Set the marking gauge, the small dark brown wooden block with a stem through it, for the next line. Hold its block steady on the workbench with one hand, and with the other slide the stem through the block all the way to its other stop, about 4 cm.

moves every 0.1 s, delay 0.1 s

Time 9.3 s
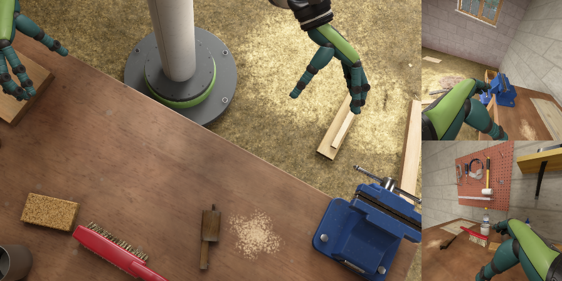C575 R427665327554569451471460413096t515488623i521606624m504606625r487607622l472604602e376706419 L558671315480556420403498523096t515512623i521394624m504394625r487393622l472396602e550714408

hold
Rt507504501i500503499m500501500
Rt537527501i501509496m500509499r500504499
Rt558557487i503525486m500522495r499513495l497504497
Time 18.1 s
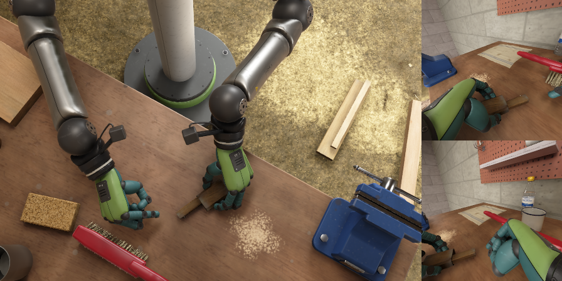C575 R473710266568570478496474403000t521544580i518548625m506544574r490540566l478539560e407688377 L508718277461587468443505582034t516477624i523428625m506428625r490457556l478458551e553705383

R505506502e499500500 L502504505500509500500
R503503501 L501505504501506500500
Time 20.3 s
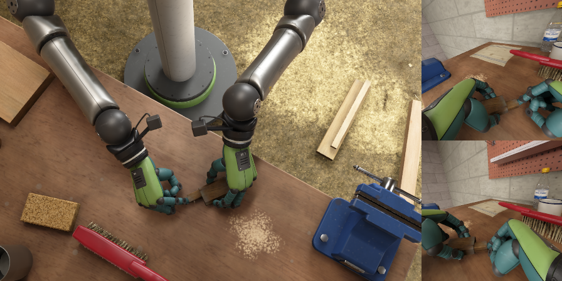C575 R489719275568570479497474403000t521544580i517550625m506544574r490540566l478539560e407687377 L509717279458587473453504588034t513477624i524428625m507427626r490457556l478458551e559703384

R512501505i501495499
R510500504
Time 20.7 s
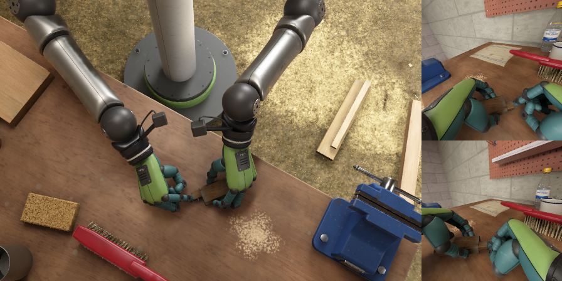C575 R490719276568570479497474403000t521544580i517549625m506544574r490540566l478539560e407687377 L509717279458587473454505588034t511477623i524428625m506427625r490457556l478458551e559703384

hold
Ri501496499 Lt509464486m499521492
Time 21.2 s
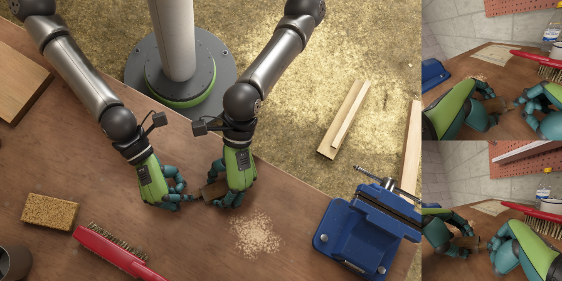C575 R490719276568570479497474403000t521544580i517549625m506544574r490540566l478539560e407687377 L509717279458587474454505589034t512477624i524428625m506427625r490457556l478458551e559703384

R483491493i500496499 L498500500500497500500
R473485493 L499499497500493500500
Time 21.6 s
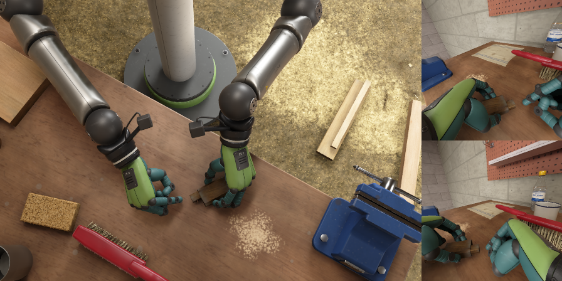C575 R480713273569570480498474403000t521544580i518545624m506544574r490540566l478539560e398683375 L508717278460587470446504584034t515478624i524428625m506428625r490457556l478458551e556704383

R471470506e464487502 L498498489500483500500
R476470510i500502501e469491505 L497499489500482500500
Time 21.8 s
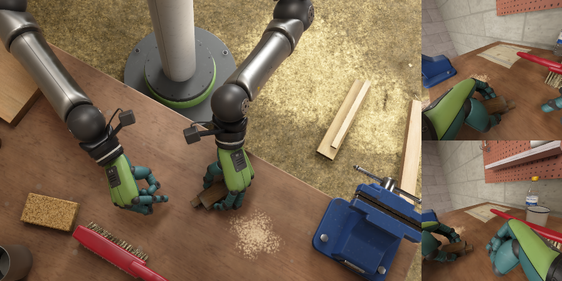C575 R474706274569570479498474403000t521544580i518547624m506544574r490540566l478539560e390680375 L508717275464587465436504577034t515478624i524428625m506428625r490457556l478458551e550705381

R481472512e476494506 L497498489500482500500
R487478510e482495505 L497499489500482500500
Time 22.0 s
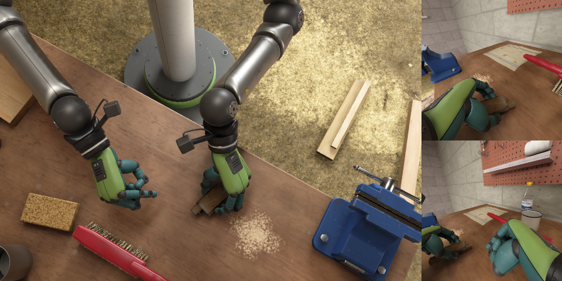C575 R470702276569570480498474403000t521544580i518547624m506544574r490540566l478539560e387680376 L508717274467587462429504570034t515478624i524428625m506428625r490457556l478458551e547705380

R492485506e489496503 L497500488500482500500
R496492503e494498501 L497500488500482500500
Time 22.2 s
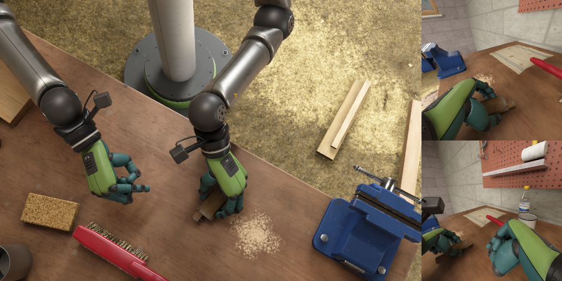C575 R468698278569570480498474403000t521544580i518548624m506544574r490540566l478539560e383679377 L507717271473587458420504560034t515478624i524428625m506428625r490457556l478458551e541705377

Re498499500 L497500488500482500500
L496500488500482500500e478490482
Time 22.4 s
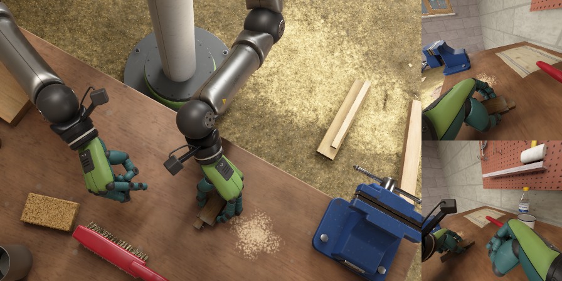C575 R467696278569570480498474403000t521544580i518548624m506544574r490540566l478539560e381678377 L507717268480586454411504546034t515478624i524428625m506428625r490457556l478458551e532704373

L496501489500482499500e485486479
L498501488500482499500e483485479
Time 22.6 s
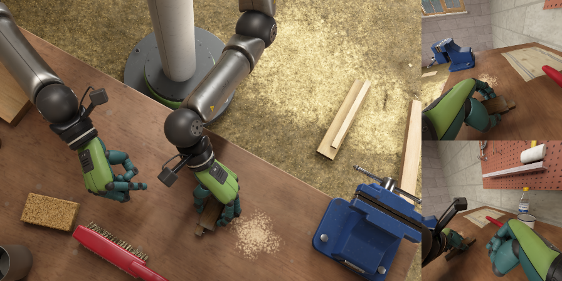C575 R467696278569570480498474403000t521544580i518548624m506544574r490540566l478539560e381678377 L506717265487586452406504533034t515478624i524428625m506428625r490457556l478458551e529701368

L498502489500483500500t506463485i497520494m500519493e478486482
L497502490500485500500
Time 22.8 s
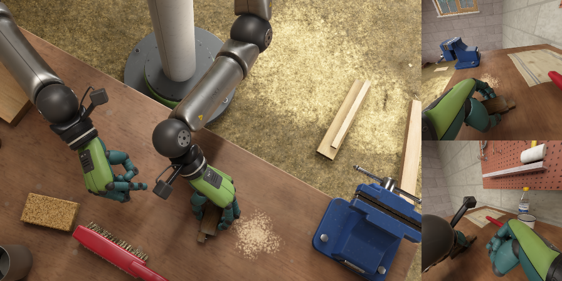C575 R467696278569570480498474403000t521544580i518548624m506544574r490540566l478539560e381678377 L507717262493586450402504521034t516478624i524428625m506428625r490457556l478458551e525698364

L497503492500487500500t505464488i497519495m499518494
L498503495500491500500t501482496i499509498m499509498
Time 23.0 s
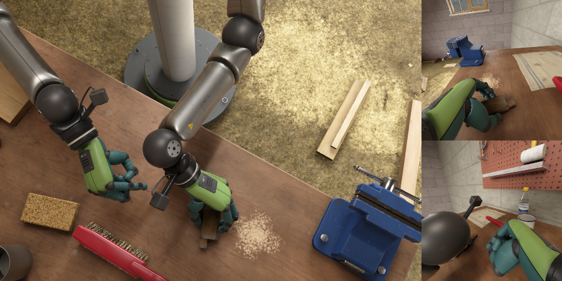C575 R467696278569570480498474403000t521544580i518548624m506544574r490540566l478539560e381678377 L506718261497586450401505513034t517478624i524428625m507428625r490457556l478458551e522696363

L499502497500494500500t498500500i501500500m500499500
Lt498500500i501499500m500498500
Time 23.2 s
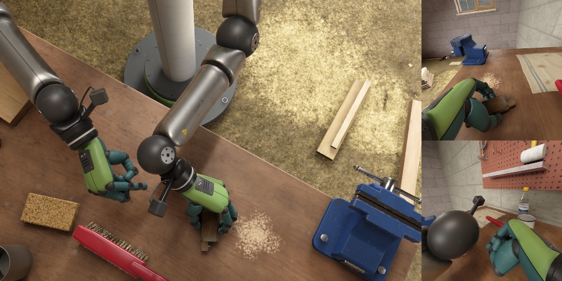C575 R467696278569570480498474403000t521544580i518548624m506544574r490540566l478539560e381678377 L506718260501586449400505506036t517479624i524428625m506428625r490457556l478458551e518694360

Lt499501500i501498500m500498500
Lt499501500i500498500m500498500
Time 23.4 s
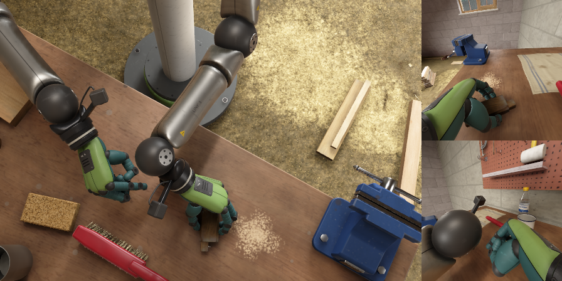C575 R467696278569570480498474403000t521544580i518548624m506544574r490540566l478539560e381678377 L506718260501586450400505506039t516480625i524426625m506427625r490457556l478458551e518694360

Lt500502499i500497500m500497500
Lt500510499i500491500m500491500r500501502l500501501
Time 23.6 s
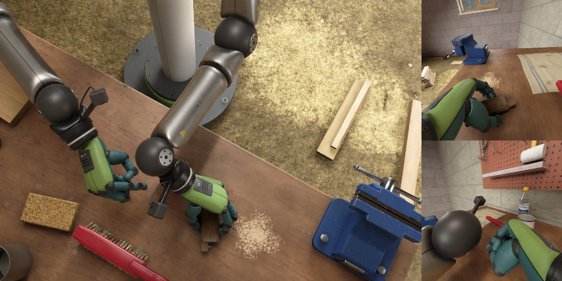C575 R467696278569570480498474403000t521544580i518548624m506544574r490540566l478539560e381678377 L506719260501586450400504506040t516481624i524425625m506426625r490457556l478458551e518694360

Li500491500m500490500r500502506l501502505
Lt499507500i499494500r500502504l501503505
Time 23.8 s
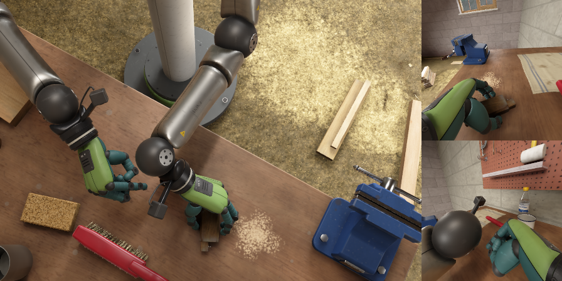C575 R467696278569570480498474403000t521544580i518548624m506544574r490540566l478539560e381678377 L506719260501586450400504506050t516485624i524420625m506421625r490457557l478458551e518694360

Lm500497500r500502507l501502506
L500500500500499500500m500501500l500500503
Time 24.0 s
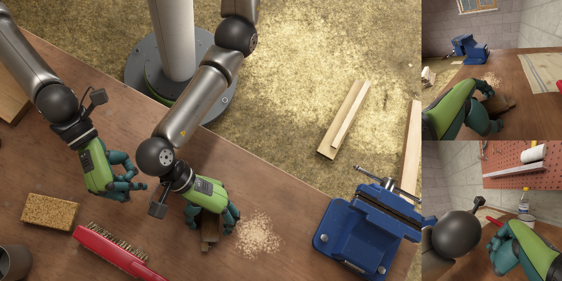C575 R467696278569570480498474403000t521544580i518548624m506544574r490540566l478539560e381678377 L506719260501586450400504506059t515490624i524416625m506416625r490459561l479461556e518694360

L500499500m500501500r500501505l500500503
L500496501
